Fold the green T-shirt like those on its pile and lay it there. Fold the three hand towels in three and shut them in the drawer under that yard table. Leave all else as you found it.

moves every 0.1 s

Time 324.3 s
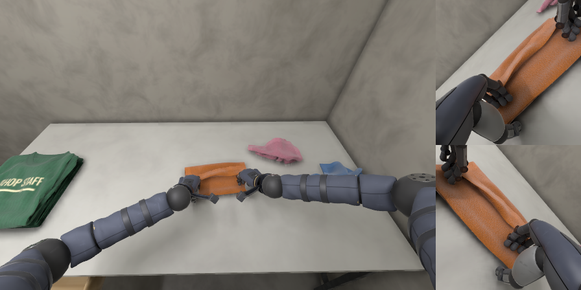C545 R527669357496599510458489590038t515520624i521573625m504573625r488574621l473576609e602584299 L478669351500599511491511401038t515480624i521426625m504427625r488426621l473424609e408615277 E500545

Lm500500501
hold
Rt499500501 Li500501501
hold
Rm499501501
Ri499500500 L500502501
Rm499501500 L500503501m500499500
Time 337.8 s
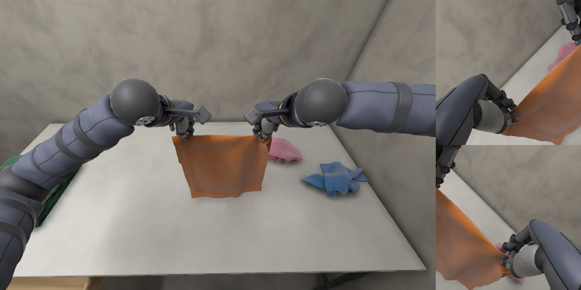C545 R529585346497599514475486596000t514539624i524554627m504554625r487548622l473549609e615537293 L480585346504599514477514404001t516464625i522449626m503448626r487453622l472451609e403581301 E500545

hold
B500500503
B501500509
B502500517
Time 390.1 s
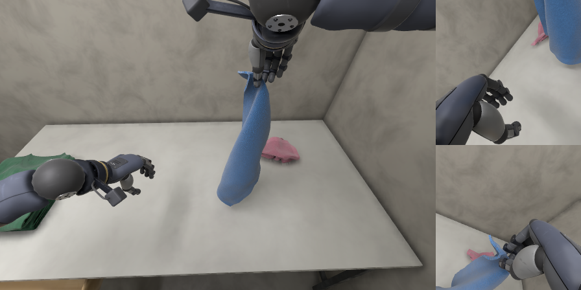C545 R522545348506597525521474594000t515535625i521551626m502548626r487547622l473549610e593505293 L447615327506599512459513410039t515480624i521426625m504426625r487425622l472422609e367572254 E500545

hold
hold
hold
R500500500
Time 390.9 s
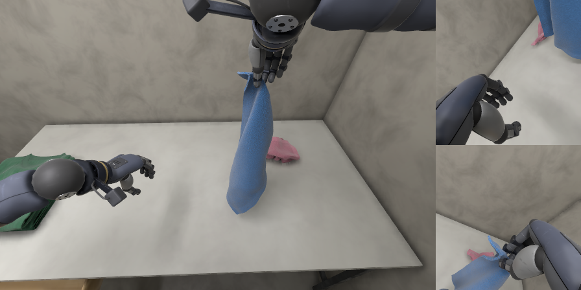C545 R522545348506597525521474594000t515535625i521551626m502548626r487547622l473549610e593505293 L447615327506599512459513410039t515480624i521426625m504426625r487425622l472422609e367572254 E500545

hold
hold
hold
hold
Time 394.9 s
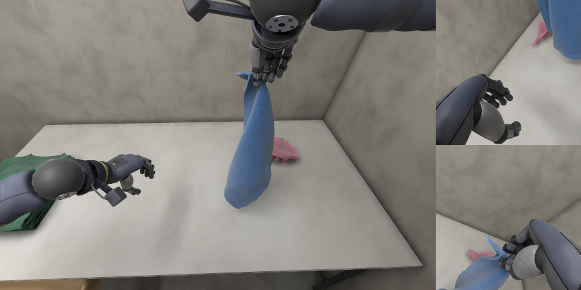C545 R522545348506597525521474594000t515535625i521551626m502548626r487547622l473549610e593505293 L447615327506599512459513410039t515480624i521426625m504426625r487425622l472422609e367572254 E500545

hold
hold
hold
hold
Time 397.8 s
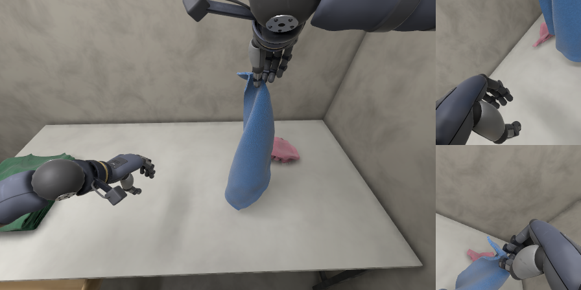C545 R522545348506597525521474594000t515535625i521551626m502548626r487547622l473549610e593505293 L447615327509599512462515409037t515479624i521427625m504427625r487427622l472425609e367572254 E500545

L506494502499494490500t500498500i500501500
L508493502499493488500t500493499i500504500m500503500
L509493502499492487500t499504500i500499500m500501500
L509493502499492487500
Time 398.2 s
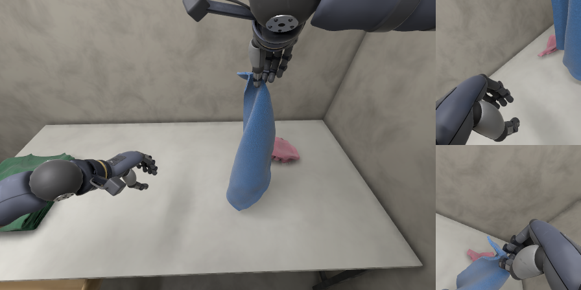C545 R522545348506597525521474594000t515535625i521551626m502548626r487547622l473549610e593505293 L451612328525596513475519405029t515473623i521430625m504429625r487428622l472425609e366572253 E500545

L509493502499492487500t500505501
L509493502499491487500
L509493502499491487500
L509493502499492487500
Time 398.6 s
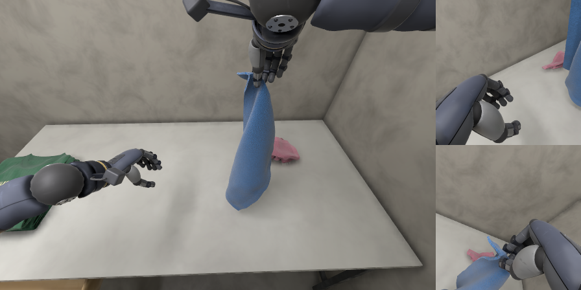C545 R522545348506597525521474594000t515535625i521551626m502548626r487547622l473549610e593505293 L456608330542590516491521403035t515478624i521428625m504428625r487428622l472425609e367574252 E500545

L509493502499492487500
L509493502499492487500
L509493502499492487500
L509493501499491486500
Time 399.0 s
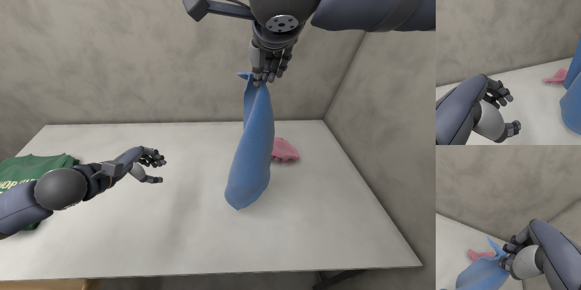C545 R522545348506597525521474594000t515535625i521551626m502548626r487547622l473549610e593505293 L461605331557580520508519402035t515478624i521428625m504428625r487428622l472425609e368578252 E500545

L509493501499491486500
L510494501499492487500
L510494502499492487500
L510494502499491487500
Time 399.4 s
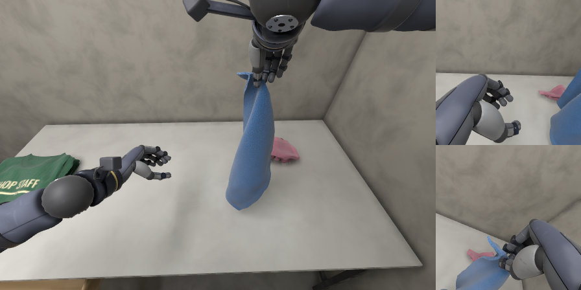C545 R522545348506597525521474594000t515535625i521551626m502548626r487547622l473549610e593505293 L465601332569567528524515404035t515478624i521428625m504428625r487428622l472425609e370585252 E500545

L510493502499491487500e509519502
L510493501499492487500e510519502
L510494501499492487500
L509495501499492488500
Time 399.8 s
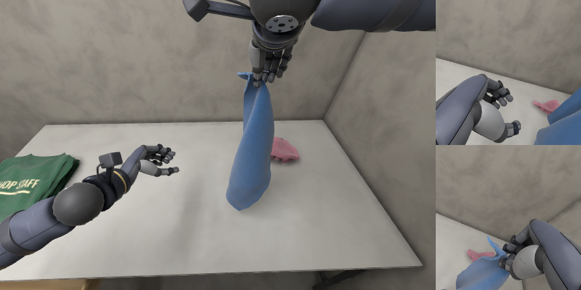C545 R522545348506597525521474594000t515535625i521551626m502548626r487547622l473549610e593505293 L470598333577553536539507408035t515478624i521428625m504428625r487428622l472425609e375594252 E500545

L508495501499493490500
L506496501499495492500
L505497501500497494500
L503499500500498497500
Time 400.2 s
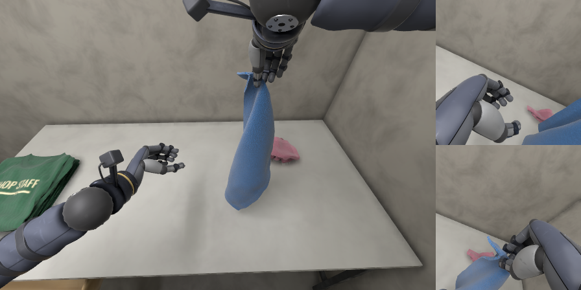C545 R522545348506597525521474594000t515535625i521551626m502548626r487547622l473549610e593505293 L473596333580543542547500412035t515478624i521428625m504428625r487428622l472425609e381602252 E500545

hold
L500500500
hold
hold
hold
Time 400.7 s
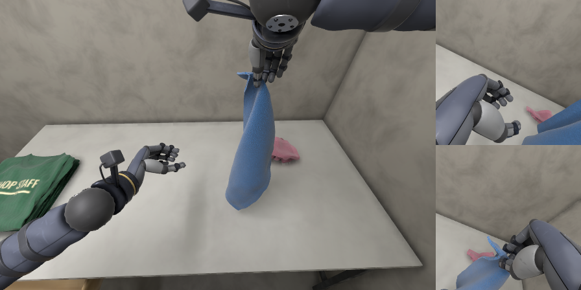C545 R522545348506597525521474594000t515535625i521551626m502548626r487547622l473549610e593505293 L473596333580542543547500412035t515478624i521428625m504428625r487428622l472425609e381603252 E500545

R500500500500497500500
R500500501500494500500
R501500501499492499500
R501500501499490499500
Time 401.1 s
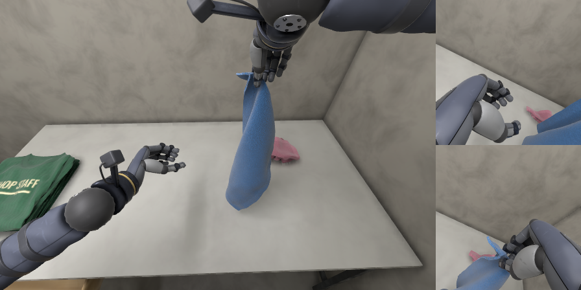C545 R522545348505597525514475596000t515535625i521551626m502548626r487547622l473549610e595507293 L473596334580542543547500412035t515478624i521428625m504428625r487428622l472425609e381603253 E500545

R500500501499488500500
R501501501499486500500
R501501501500485499500
R501500502500486499500
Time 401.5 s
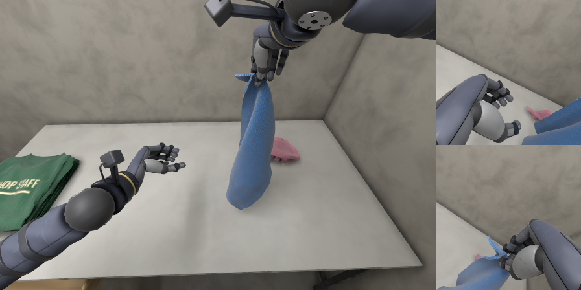C545 R522546349500597525494475597000t515535625i522551626m502548626r487547622l473549610e602511291 L473596333580542543547500412035t515478624i521428625m504428625r487428622l472425609e381603253 E500545

R500500502499486500500
R500500502499486500500
R500500502499486499500e512507495
R501501502499486499500
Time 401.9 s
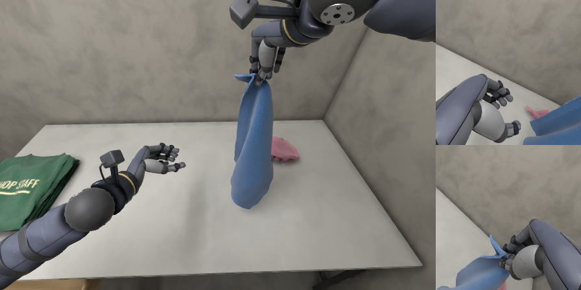C545 R522546349496597523473477593000t516535625i522551626m502547626r487547622l473549610e607516290 L473596333580543543547500412035t515478624i521428625m504428625r487428622l472425609e381603252 E500545

R501500501499486500500
R500500501499486500500
R501501502500486499500
R500501502500486499500
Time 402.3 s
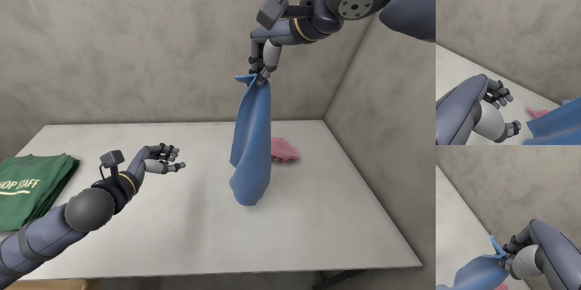C545 R522546350493597521453478586000t516535625i522551626m502547626r487547622l473549610e611520289 L473596333580543543547500412035t515478624i521428625m504428625r487428622l472425609e381603252 E500545

R500501502499486500500
R500500502499486500500
R500500501499486499500
R501500502499486499500
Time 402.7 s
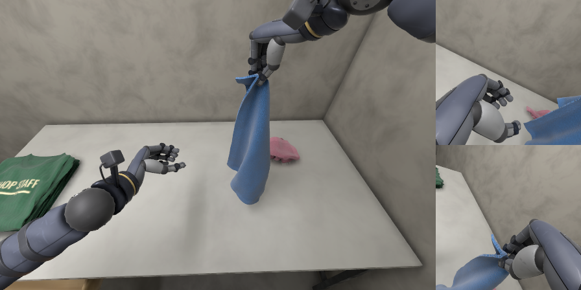C545 R522547351489598518436480574000t517535625i522551626m502547626r487547622l473549610e613524290 L473596333580543543547500412035t515478624i521428625m504428625r487428622l472425609e381603252 E500545

R500500502499486500500
R500501502499486500500e500506503
R500500502500486499500
R500501501500486499500
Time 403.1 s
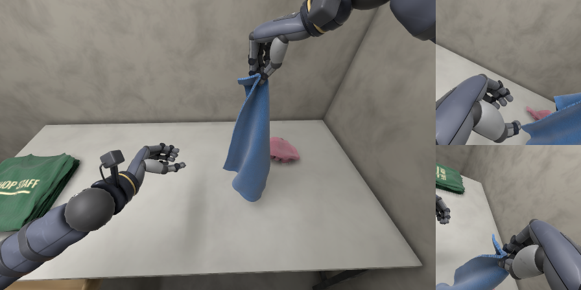C545 R522547352487598514421481559000t517535625i522551626m502547626r487547622l473549610e613528292 L473596333580543543547500412035t515478624i521428625m504428625r487428622l472425609e381603252 E500545

R500501501499485499500
R500500502499485499500
R500500502499486499500
R500501502499486499500
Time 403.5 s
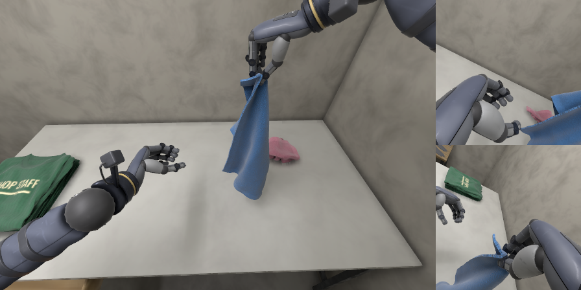C545 R522547352485598510410483540000t517535625i522551626m502546626r487547622l473549610e611531295 L473596333580543543547500412035t515478624i521428625m504428625r487428622l472425609e381603252 E500545

R500501502499486499500
R500500502499486499500
R500500502499486499500
R500501502500486499500e490501508
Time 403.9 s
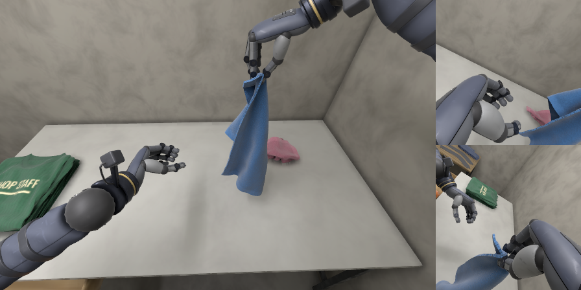C545 R522547353485599505403484520000t518535625i522551626m502546625r487547622l473549610e606534300 L473596333580543543547500412035t515478624i521428625m504428625r487428622l472425609e381603252 E500545

R500501502500486499500
R500500502499486499500
R500500502499486499500
R500501502499486499500
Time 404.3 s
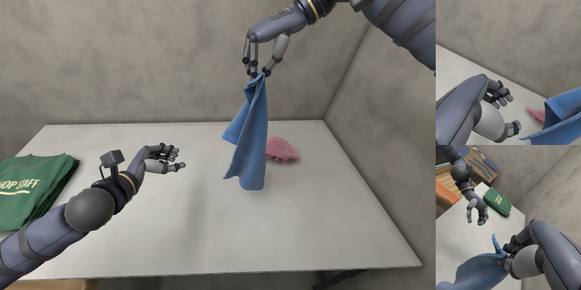C545 R522547354485599501401486498000t518535625i522551626m502546625r487547622l473549610e601535304 L473596333580543543547500412035t515478624i521428625m504428625r487428622l472425609e381603253 E500545

R499501501499487499500
R500500501499489499500
R500499501500491500500
R500500501500494500500
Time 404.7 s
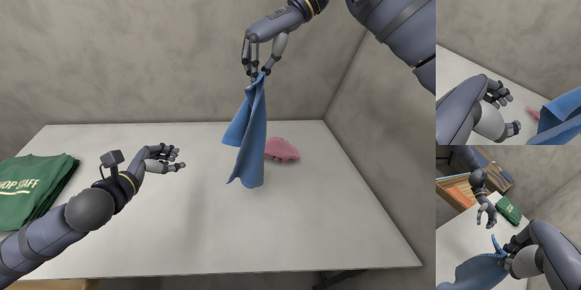C545 R522548354486599498403486481000t518535625i522551626m503546625r487547622l473549610e595536307 L473596333580542543547500412035t515478624i521428625m504428625r487428622l472425609e381603252 E500545

hold
R500500500500499500500
hold
hold
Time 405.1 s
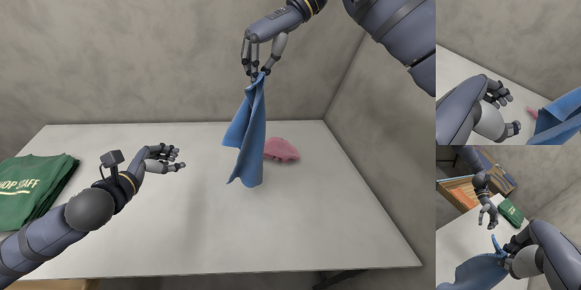C545 R522548354486599497403486479000t518535625i522551626m503546625r487547622l473549610e594536308 L473596333580542543547500412035t515478624i521428625m504428625r487428622l472425609e381603253 E500545

hold
hold
hold
hold
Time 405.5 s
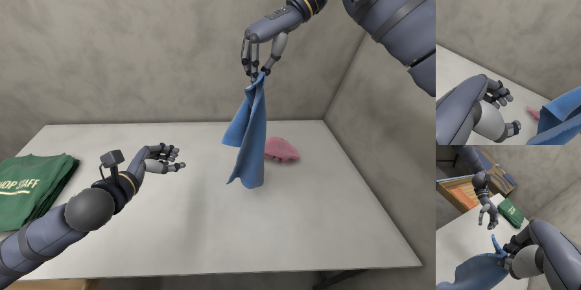C545 R522548354486599497403486479000t518535625i522551626m503546625r487547622l473549610e594536308 L473596333580543543547500412035t515478624i521428625m504428625r487428622l472425609e381603253 E500545

hold
hold
hold
hold
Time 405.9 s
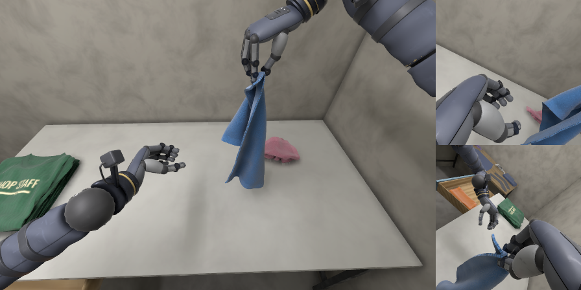C545 R522548354486599497403486479000t518535625i522551626m503546625r487547622l473549610e594536308 L473596333580543543547500412035t515478624i521428625m504428625r487428622l472425609e381603253 E500545

hold
hold
hold
hold
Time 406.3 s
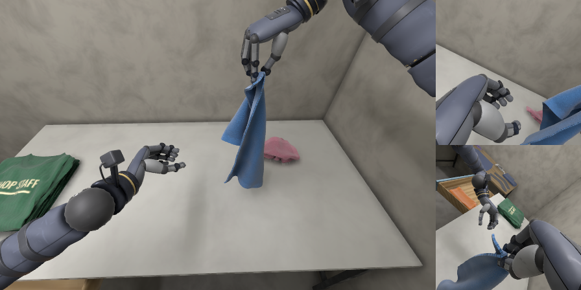C545 R522548354486599497403486479000t518535625i522551626m503546625r487547622l473549610e594536308 L473596333580543543547500412035t515478624i521428625m504428625r487428622l472425609e381603253 E500545

hold
hold
hold
hold
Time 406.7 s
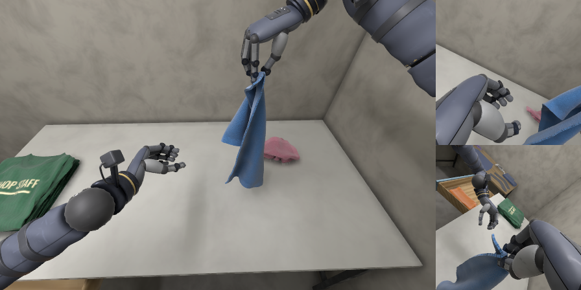C545 R522548354486599497403486479000t518535625i522551626m503546625r487547622l473549610e594536308 L473596333580543543547500412035t515478624i521428625m504428625r487428622l472425609e381603253 E500545

hold
hold
hold
hold
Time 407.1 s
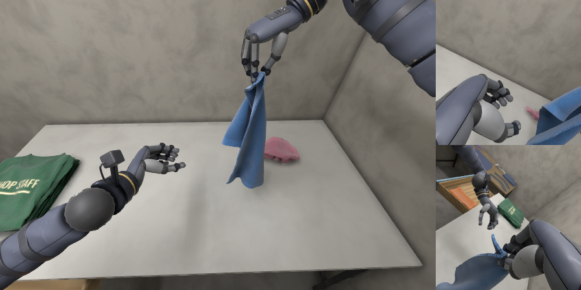C545 R522548354486599497403486479000t518535625i522551626m503546625r487547622l473549610e594536308 L473596333580543543547500412035t515478624i521428625m504428625r487428622l472425609e381603253 E500545

hold
hold
hold
hold
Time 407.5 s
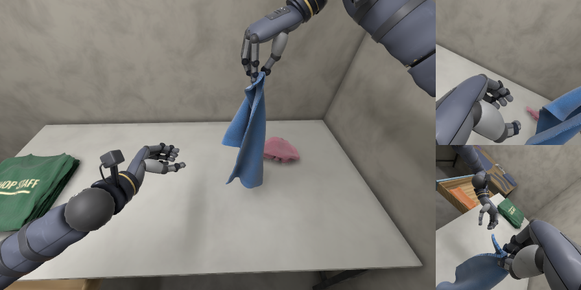C545 R522548354486599497403486479000t518535625i522551626m503546625r487547622l473549610e594536308 L473596333580542543547500412035t515478624i521428625m504428625r487428622l472425609e381603253 E500545

hold
hold
hold
hold
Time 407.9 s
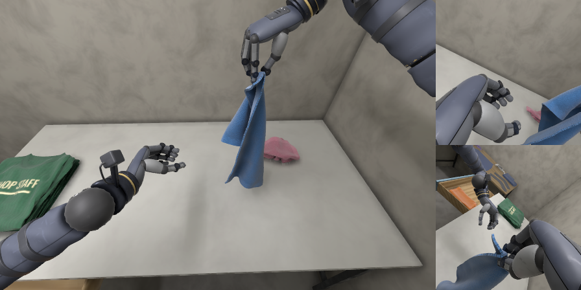C545 R522548354486599497403486479000t518535625i522551626m503546625r487547622l473549610e594536308 L473596333580542543547500412035t515478624i521428625m504428625r487428622l472425609e381603253 E500545

hold
hold
hold
hold
hold
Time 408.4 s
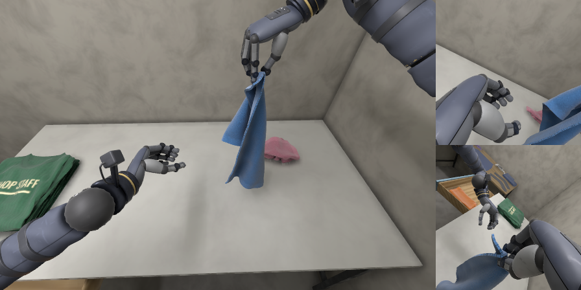C545 R522548354486599497403486479000t518535625i522551626m503546625r487547622l473549610e594536308 L473596333580543543547500412035t515478624i521428625m504428625r487428622l472425609e381603253 E500545

L503505499501499500500
L507511499503498500500
L511516498504497501500
L514520498506496502500
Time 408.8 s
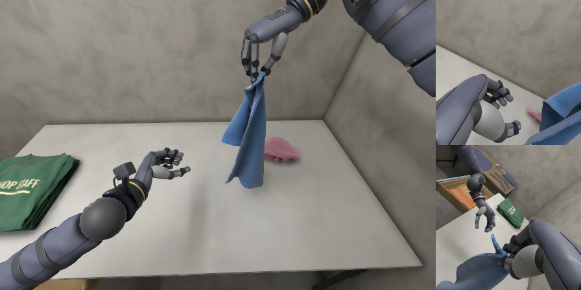C545 R522548354486599497403486479000t518535625i522551626m503546625r487547622l473549610e594536308 L477601333578541548550505414035t515478624i521428625m504428625r487428622l472425609e386609250 E500545

L517524498507495502500
L518527498507495502500e530528482
L520527498507495501500e531525481
L521526499508495501500e534525479
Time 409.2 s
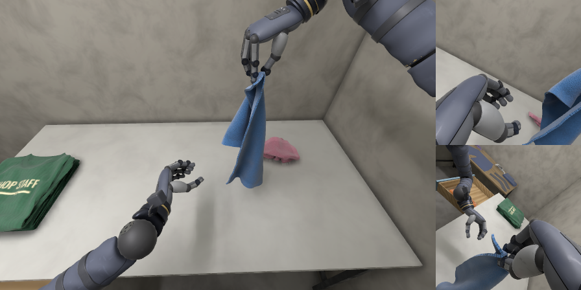C545 R522548354486599497403486479000t518535625i522551626m503546625r487547622l473549610e594536308 L485613333573537558556515419035t515478624i521428625m504428625r487428622l472425609e399622243 E500545

L521526499508494502500e536523479
L521526499507494502500
L522524500506496501500
L522524501504497501500
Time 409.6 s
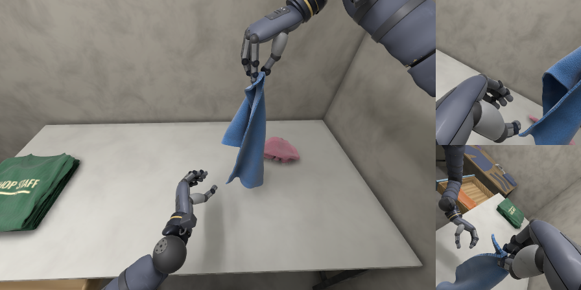C545 R522548354486599497403486479000t518535625i522551626m503546625r487547622l473549610e594536308 L494624333567533566562524425035t515478624i521428625m504428625r487428622l472425609e414630234 E500545

L520521504
L517518507
L513514507e512503506
L509509505
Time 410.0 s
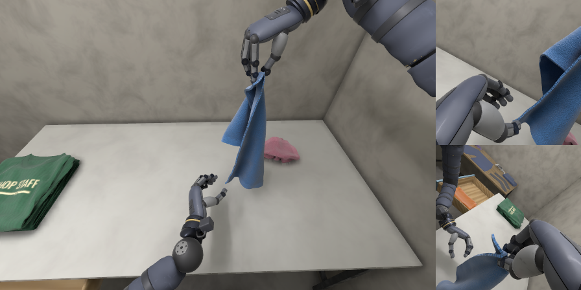C545 R522548354486599497403486479000t518535625i522551626m503546625r487547622l473549610e594536308 L501631336567532567562525426035t515478624i521428625m504428625r487428622l472425609e424633234 E500545

L504504502
L501501500
L500500500
hold
hold
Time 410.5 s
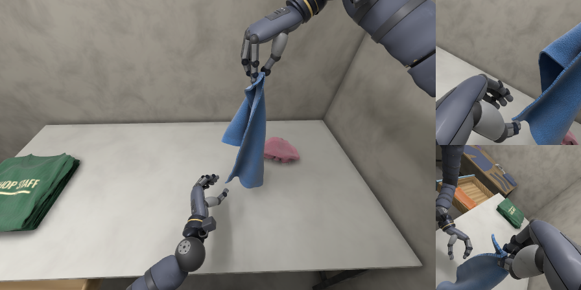C545 R522548354486599497403486479000t518535625i522551626m503546625r487547622l473549610e594536308 L502632336567533567562525426035t515478624i521428625m504428625r487428622l472425609e425634235 E500545

hold
hold
hold
hold
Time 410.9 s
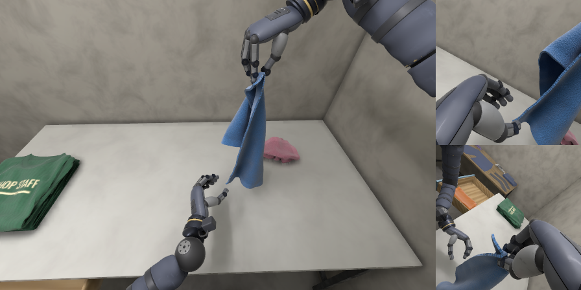C545 R522548354486599497403486479000t518535625i522551626m503546625r487547622l473549610e594536308 L502632336567533567562525426035t515478624i521428625m504428625r487428622l472425609e425634235 E500545

hold
hold
hold
L502501501
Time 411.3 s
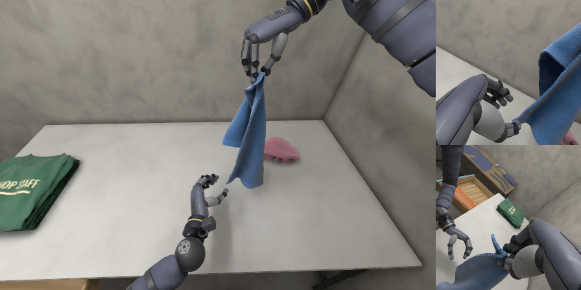C545 R522548354486599497403486479000t518535625i522551626m503546625r487547622l473549610e594536308 L502632336567533567562525426035t515478624i521428625m504428625r487428622l472425609e425634235 E500545

L503501503
L505502505
L507503507
L508504508501500500500
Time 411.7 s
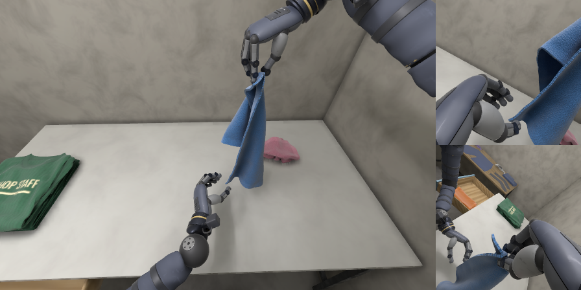C545 R522548354486599497403486479000t518535625i522551626m503546625r487547622l473549610e594536308 L505633339567532567562525426035t515478624i521428625m504428625r487428622l472425609e427634237 E500545

L509504508
L509503508
L509503508
L509504508
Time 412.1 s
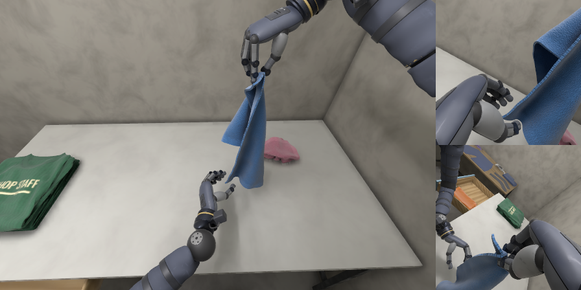C545 R522548354486599497403486479000t518535625i522551626m503546625r487547622l473549610e594536308 L509635343567532567562526426035t515478624i521428625m504428625r487428622l472425609e432635239 E500545

L509504508
L508504508
L507504507
L505502505e503500508
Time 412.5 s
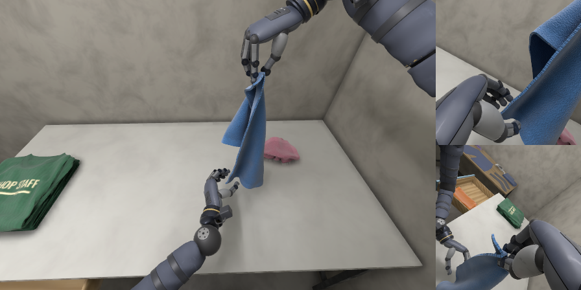C545 R522548354486599497403486479000t518535625i522551626m503546625r487547622l473549610e594536308 L512636346567532567562526426035t515478624i521428625m504428625r487428622l472425609e436635242 E500545

L504501504
hold
hold
hold
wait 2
